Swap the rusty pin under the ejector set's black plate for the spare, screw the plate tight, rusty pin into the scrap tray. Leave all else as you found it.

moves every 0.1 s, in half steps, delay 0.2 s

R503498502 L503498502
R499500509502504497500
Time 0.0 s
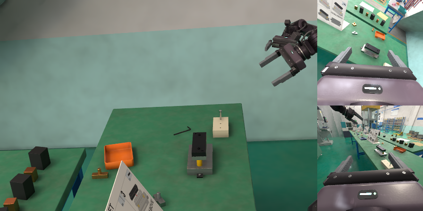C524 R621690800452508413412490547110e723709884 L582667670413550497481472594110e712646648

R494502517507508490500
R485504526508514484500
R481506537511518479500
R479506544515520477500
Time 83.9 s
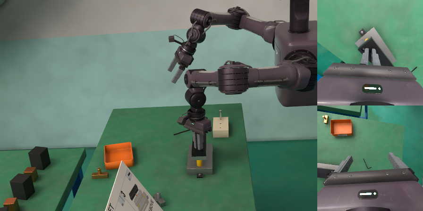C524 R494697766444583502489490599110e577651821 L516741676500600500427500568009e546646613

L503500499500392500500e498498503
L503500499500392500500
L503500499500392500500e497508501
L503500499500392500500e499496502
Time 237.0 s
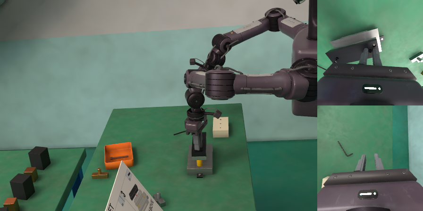C524 R517729789446581523500472596026e621652802 L516741676500600500457500410014e535648609

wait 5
L503500499
hold
hold
L503500499500546500500
L503500499500594500500
L503500499500608500500e502480508
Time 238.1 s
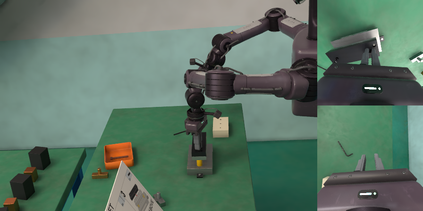C524 R517729788446581523500472596026e620652802 L516741676500600500457500410007e535648609

L503500499500608500500
L501500498500606500500
L501500498500608500500e502482511
L501500498502608501500
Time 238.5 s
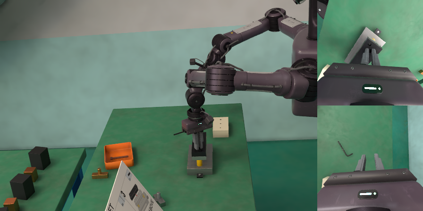C524 R517729788446581523500472596026e620652802 L516741676500600500406500466007e536644611

L501500498502608501500e504478512
L501500498500608500500
L501500498500608500500e499496509
L501500498500606500500
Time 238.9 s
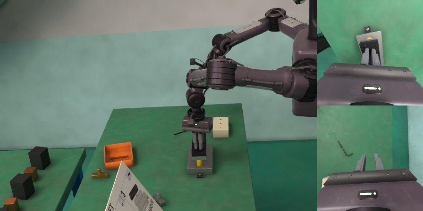C524 R517729788446581523500472596026e620652802 L516741676500600500412500547007e537639612

L500500500502608501500e499502502
L500500500502608501500
L500500500502608501500e498508503
L500500500500608500500
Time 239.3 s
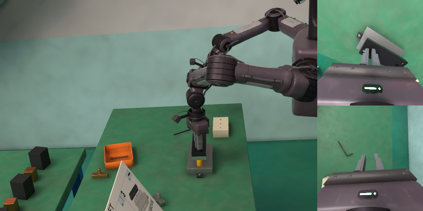C524 R517729789446581523500472596026e620652802 L516741676500600500476500597008e537638613

L500500500502608501500e498502506
L500500500502608501500e497508501
L500500500502608501500
L500500500500608500500e498504503
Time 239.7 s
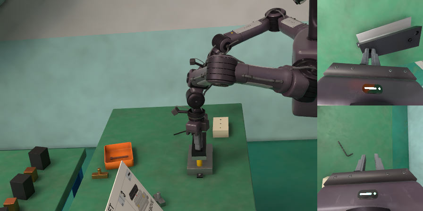C524 R517729788446581523500472596026e620652802 L516741676500600500556500583008e537638613

L500500500500608500500
L502500501500610500500e497506505
L501500498500610500500
L502500497501608498500e498504499
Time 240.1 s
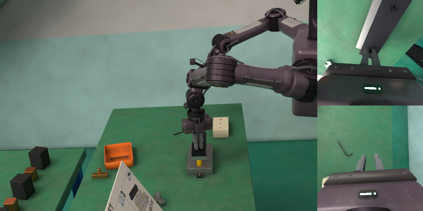C524 R517729789446581523500472596026e620653802 L516741676500600500599500515008e537638613

L499500497502608501500
L499500497500608500500
L500500500500602500500
L500500500500564500500
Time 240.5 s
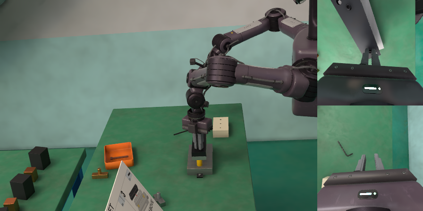C524 R517729788446581523500472596026e620652802 L516741676500600500570500429008e537637613

hold
hold
hold
L501500498502500501510
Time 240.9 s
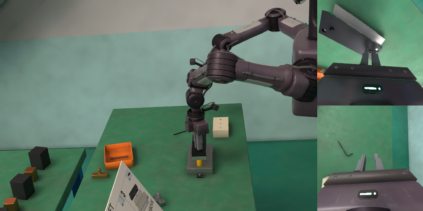C524 R517729788446581523500472596026e620652802 L516741676501600500538499408008e538635614

hold
hold
hold
hold
